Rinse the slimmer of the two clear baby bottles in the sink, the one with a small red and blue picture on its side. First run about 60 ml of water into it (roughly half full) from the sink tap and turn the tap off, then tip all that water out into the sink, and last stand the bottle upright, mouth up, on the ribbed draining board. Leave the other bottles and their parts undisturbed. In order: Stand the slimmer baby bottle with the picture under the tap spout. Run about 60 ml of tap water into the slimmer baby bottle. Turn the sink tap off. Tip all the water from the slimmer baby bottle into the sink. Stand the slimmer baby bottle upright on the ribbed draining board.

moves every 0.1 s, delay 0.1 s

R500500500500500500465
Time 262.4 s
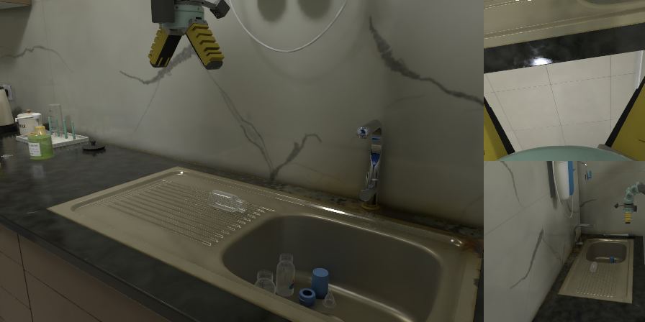C516 R476503414499600500581501442087e456453380

R504498502501498500500
R509495506502496499500e513494498
R518490512505492499500e526487497
R528485519508487499500e537480497
R536481524511483498500e540477499
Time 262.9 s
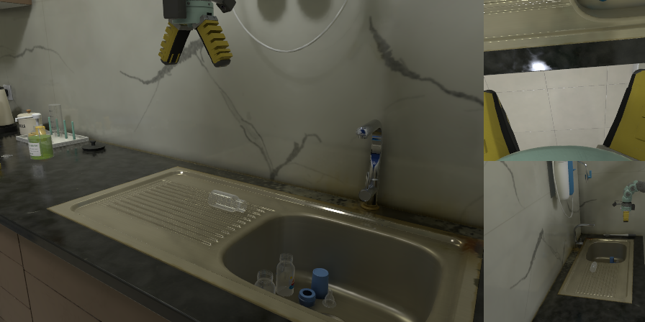C516 R484499419500600507588503452073e466448379

R539478526512482498500e538480504
R541477527512481498500
R541478527512481498500
R541478527512481497500
R541477527512482497500
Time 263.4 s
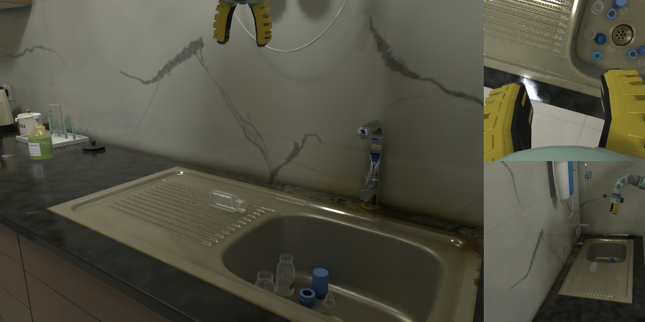C516 R506487433498596528599507486054e484441385

R541477527511482497500
R541478527511482497500
R537481526510483497500
R532486522509485498500
R521493517507488498500
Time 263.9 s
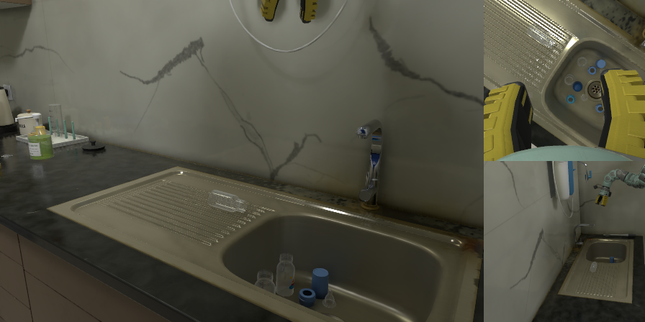C516 R528476448489588547598502521054e499435400

R511499511504493499500
R504502505502497499500
hold
hold
hold
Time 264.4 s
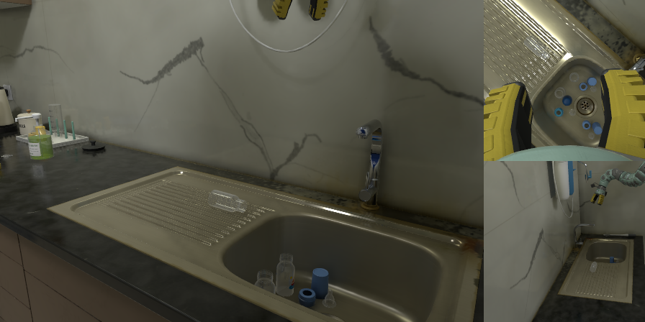C516 R529476450488586549597500525054e502434403

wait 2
R500502500
R500505500e499502501
R500509500
R500514499e500512501
R500518500e501519500
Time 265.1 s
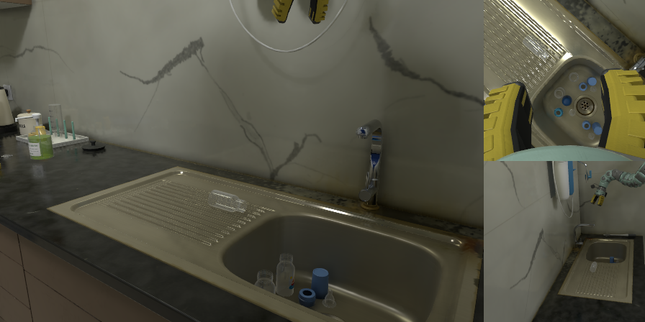C516 R530480450488586549597500525054e501436404

R499523500e501524500
R500524500e500524501
R500526500e499524501
R500526499e500524500
R500524500e500524500
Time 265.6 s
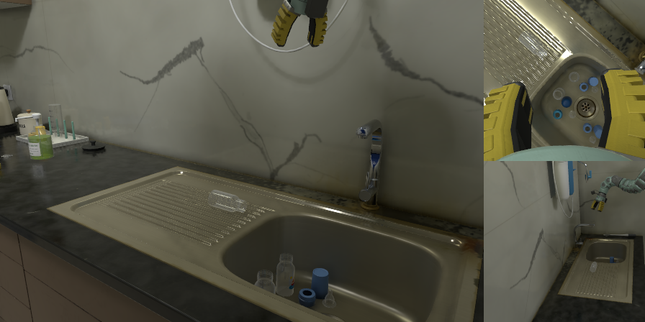C516 R529493450488586549597500525054e501449404

R500522500e500523500
R500521500e501522500
R500523500e500523501
R500524500e500524501
R500524500e500524501
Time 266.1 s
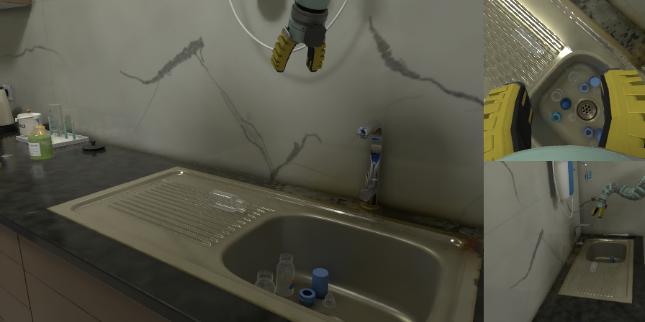C516 R529505450488587549597500525054e501462404

R500522500e500524500
R500522500e500524500
R500523500e500523500
R500520500e500520501
R500519500e500520500
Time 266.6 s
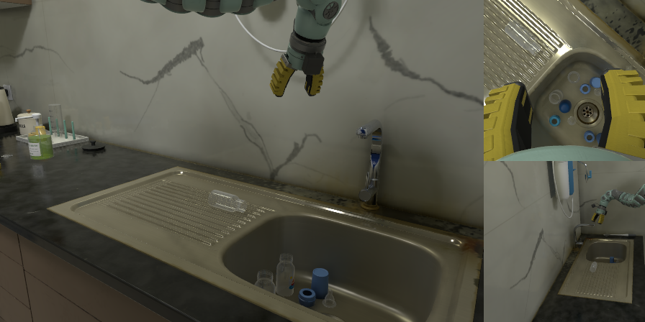C516 R529517450488586549597500525054e501474404

R500522500e500523500
R500523500e500523500
R500520499e500520500
R500519499e500520500
R500523500e500523501
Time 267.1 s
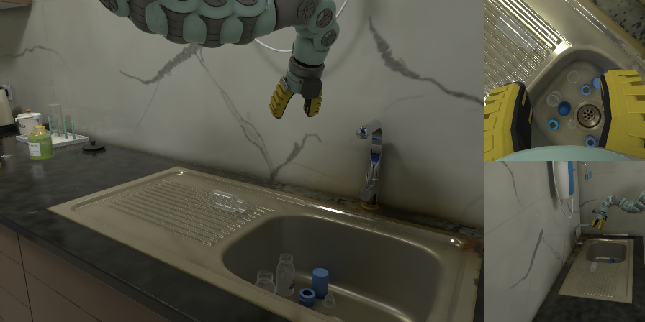C516 R529529450488587549597500525054e501485403

R500523501e501524501
R500522500e501523501
R500521500e500522500
R500520500e501522500
R500516500e502520499
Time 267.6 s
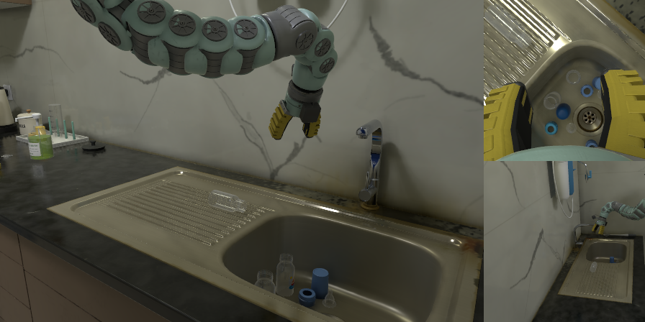C516 R529541450488586549597500525054e501497404

R500511500e500512500
R500506500e500506500
Re501502500
hold
hold
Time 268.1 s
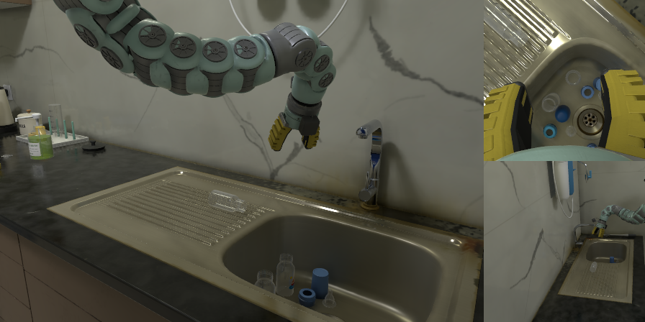C516 R529544450488587549597500525054e501501403

hold
hold
hold
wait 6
R500503500
R500508500e500508500
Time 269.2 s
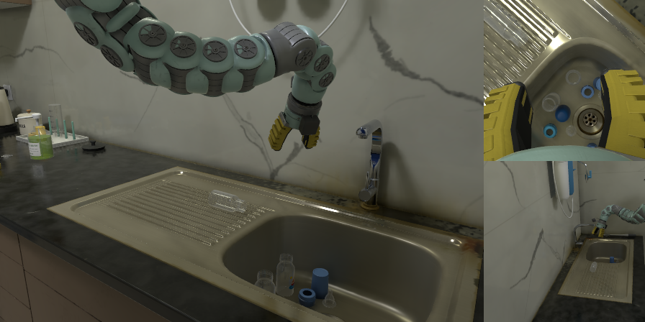C516 R529544450488586549597500525054e501501403

R499513500
R499517500e500517501
R501520500e501521501
R500525499e501525501
R500526500e500525501
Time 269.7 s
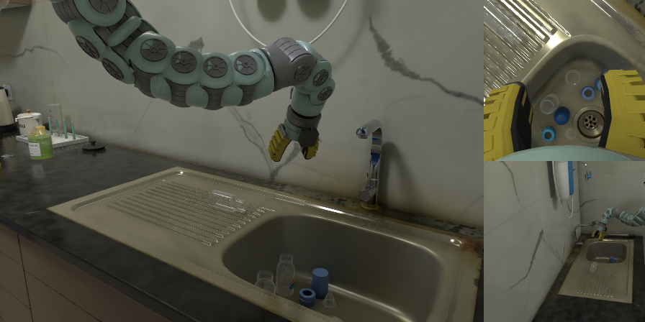C516 R529553450488587549597500525054e501510404

R500525501e500525501
R500523500e500524500
R500523500e500523500
R500523500e500523500
R500522500e500523500
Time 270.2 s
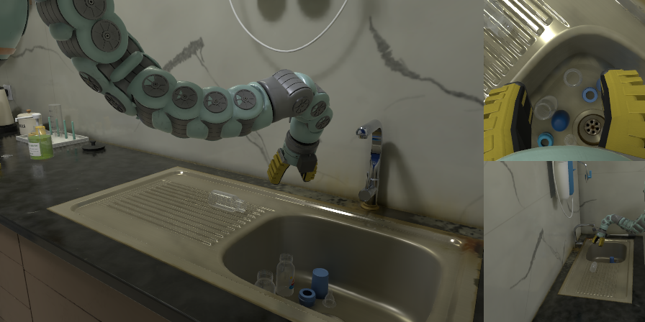C516 R529566450488587549597500525054e501523404

R500522500e501523500
R500523500e500523500
R500523500e500523501
R500523500e500523500
R500523500e500523500
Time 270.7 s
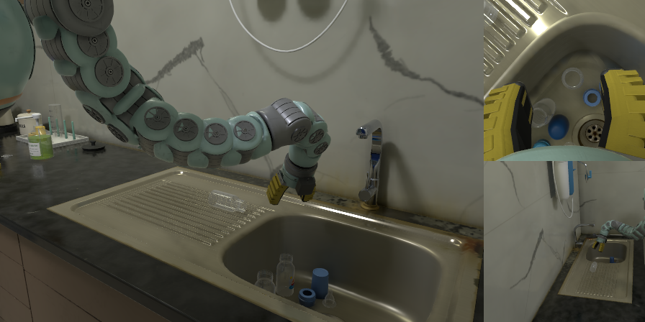C516 R529578450488587549597500525054e501536404

R500523500e500523500
R500524500e500524501
R500523500e500524500
R500523500e500524500
R500523500e500523500
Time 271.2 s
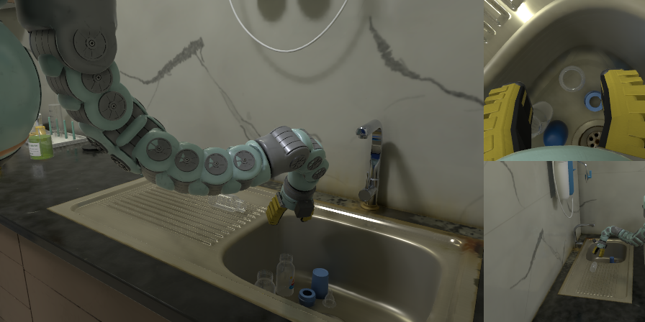C516 R529591450488586549597500525054e501548404

R500522500e500522500
R500522499e500522500
R500522500e500522500
R500522500e501523500
R500521500e501523500
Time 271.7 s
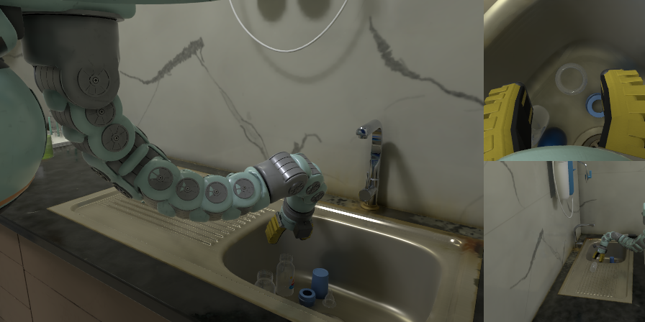C516 R529604450488586549597500525054e501560404

R500519500e501521500
R500515500e501518499
R500510500e501512500
R500506500
hold
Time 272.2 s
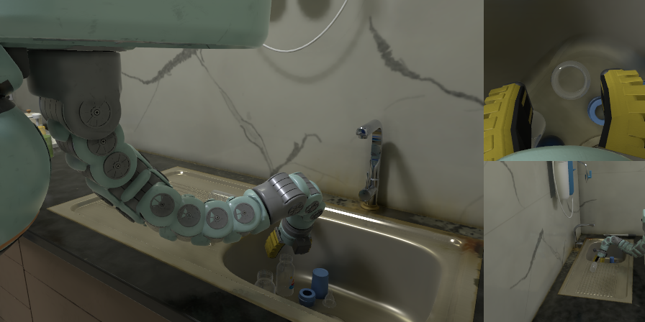C516 R529611450488586549597500525054e501568403

hold
hold
hold
R501505501
R502510503499499500500
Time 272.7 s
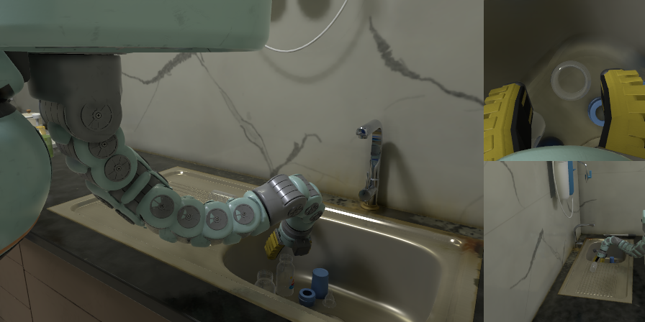C516 R529612450488587549597500525054e501568404

R501515505
R500516507500500500471
R500513506
R500509505
hold
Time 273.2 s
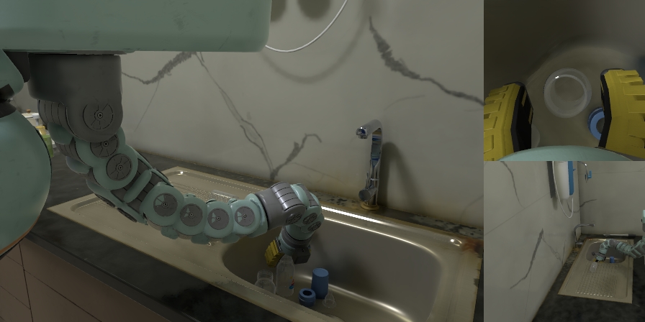C516 R530619453487587548597500525054e501571408

R499501501
hold
hold
hold
hold
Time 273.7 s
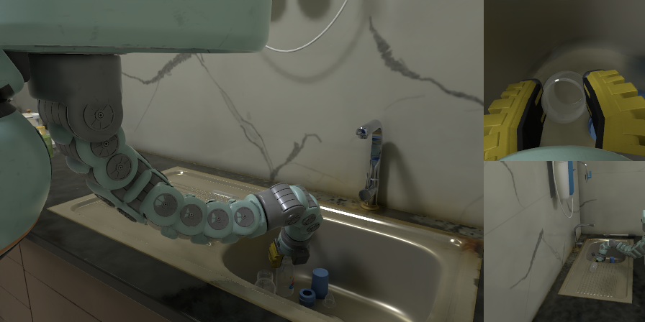C516 R529619454487587548597500525031e501571408

hold
R501495500
R501487500500500500495
R502474499
R504466498500502500500
R511464497500507500500
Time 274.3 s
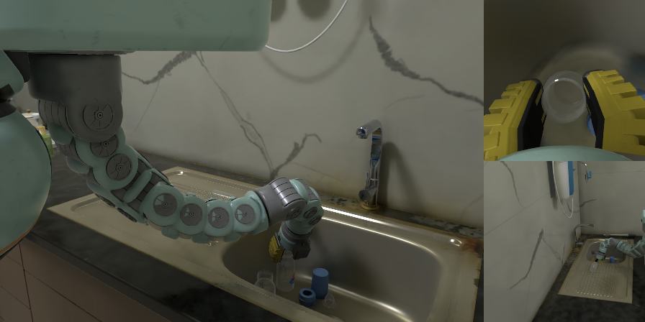C516 R530611453488587548597500525031e502567406

R518468494500513501500
R527478491500522500500
R533487489500528500500
R534495488501531500500
R533498489501531500500
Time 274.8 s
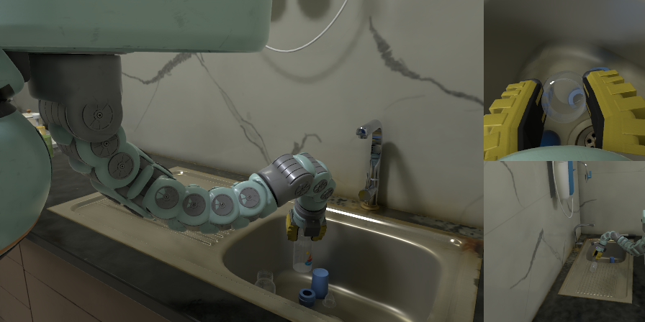C516 R543599449505587549599501489031e505560404

R534501489500532499500
R534503489500532499500
R535510488500529499500e504500514
R532519489500525499500e504501518
R522527492499517499500
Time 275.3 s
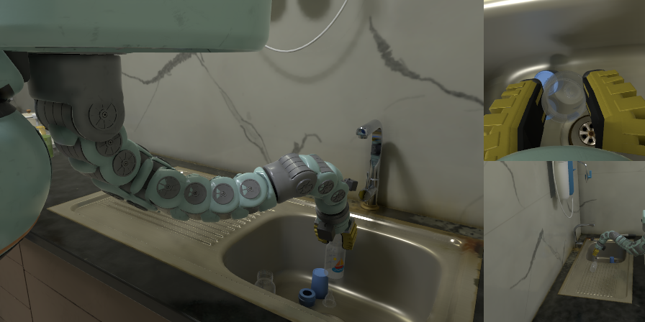C516 R562603442531587539576501435031e506558411

R512531495499509499500
R505526497499504499500
R502517499
R499509501
hold
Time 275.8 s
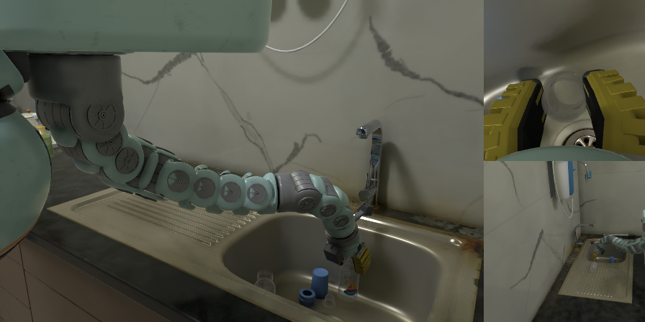C516 R565614441535587535570500429031e507561415

hold
hold
hold
hold
R500502501
R500504503
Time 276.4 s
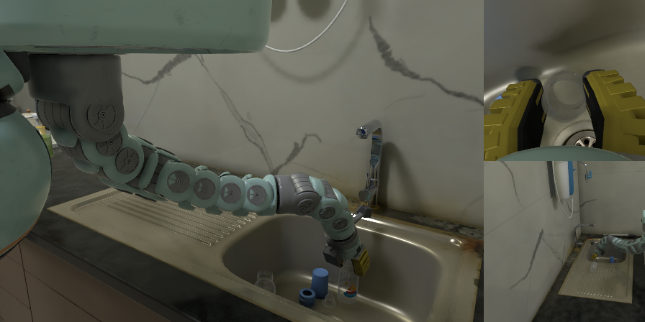C516 R565614441535587535570500429031e507561415

R500507506
R499509507
R498510506
R499508502
R500504501
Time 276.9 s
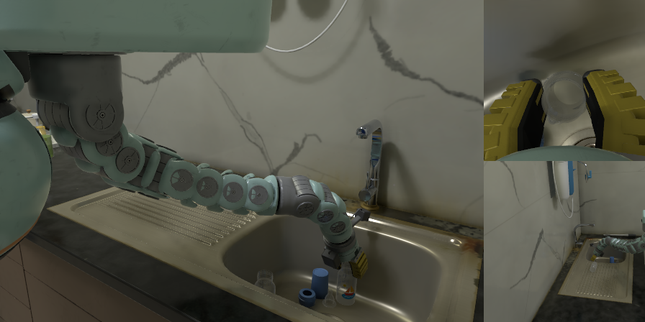C516 R565619443535587535571500429031e508562417

R500502501500500500518
R500502501
hold
hold
hold
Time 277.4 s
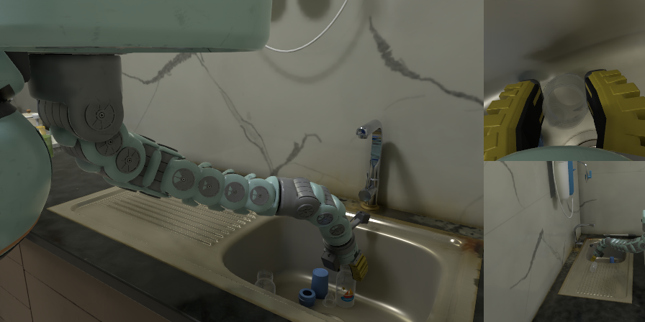C516 R565620444535587535571500429042e508562418

hold
hold
hold
R498495498
R496489496
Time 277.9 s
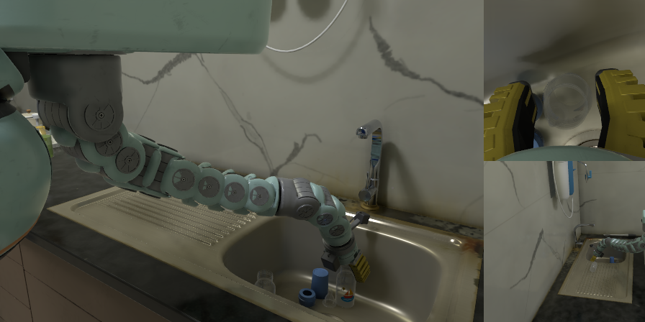C516 R565619443535587535570500429048e507562417

R493479494501501499500
R490470494501503498472
R491460499502506495500
R492455506503509494500
R494454511504511493500
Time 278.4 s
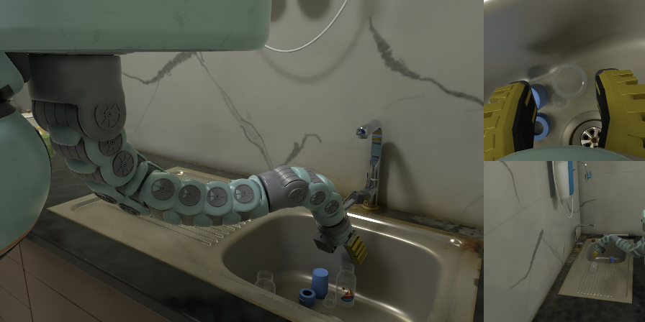C516 R561601442544583533564497423048e500560408

R496456513505511492500
R498458514505512491500
R501457517506515490500e500494508
R506457524507518488500e500498525
R510458530508520486500
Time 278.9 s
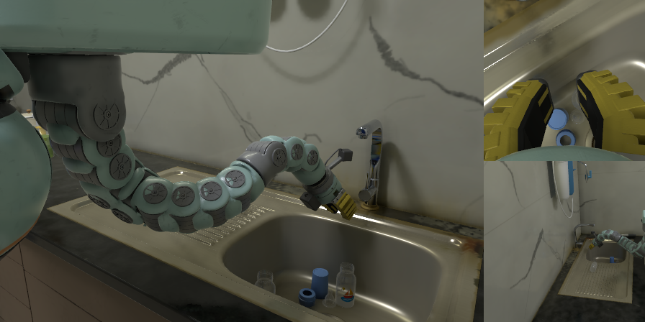C516 R561578451566571526542495409022e499556411

R512461534508520485500e491496554
R513466533507520486500e487493561
R515476527506517488500e486490556
R517489519503512492500e489488542
R515500509501507495500e494491527
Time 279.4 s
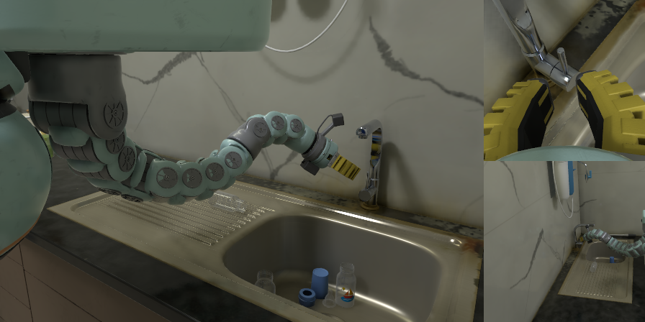C516 R569563466585552509511500401022e493551438

R511504504
R506505501
R503503499
hold
hold
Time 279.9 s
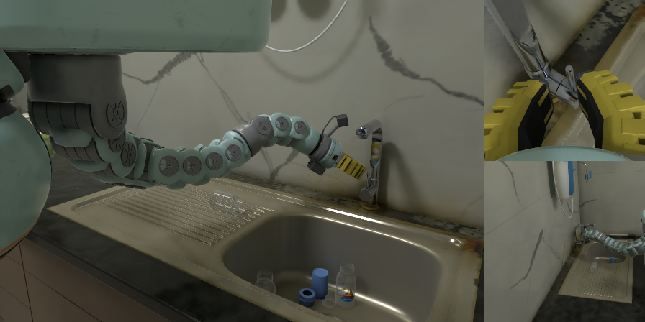C516 R572565467586550507508500400022e493549442

hold
R504503499
R508506499
R512508499
R513508499500500500478
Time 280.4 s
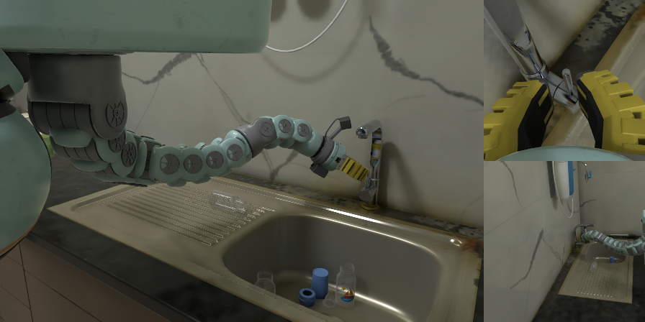C516 R575567467586550507508500400022e494548443

R511506500
R508505500
hold
hold
R500499501
